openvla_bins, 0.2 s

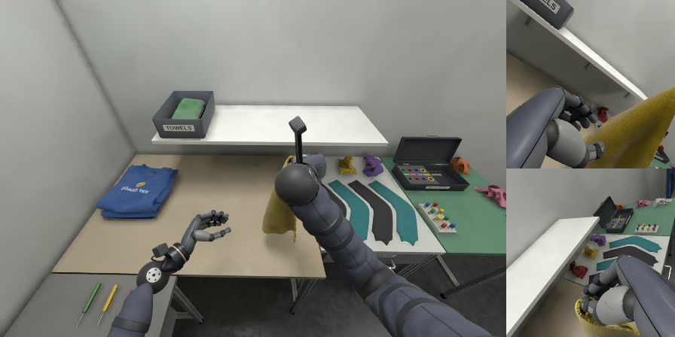R 121 -24 546, -27 -14 95, 96 -9 26, 0, tips 16 42 124, 22 50 126, 5 50 126, -12 47 122, -27 49 109. L -86 169 599, 94 -6 34, 28 71 -65, 28, tips 14 -25 124, 21 -68 126, 4 -68 125, -13 -69 122, -28 -71 109. Base. Head 0 43. Camera 855, 0 -73 -68

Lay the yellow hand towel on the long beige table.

127 131 130 128 130 145 0 128 128 128 128 128 128 128 128 128 128 128 128 128 128 128 137 137 134 122 135 118 74 128 128 128 128 128 128 128 128 128 128 128 128 128 128 128 128 128 128 128 128
